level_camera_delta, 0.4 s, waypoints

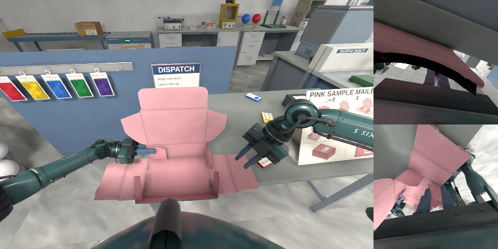R 184 392 258, -43 90 -4, 67 28 -68, 25. L -138 459 355, 100 4 3, -4 10 99, 7. Base. Head -6 42. Camera 1317, 0 67 74, 100 0 0

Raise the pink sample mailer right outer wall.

R558538476480543521475 L498505502501499502497 B500500500
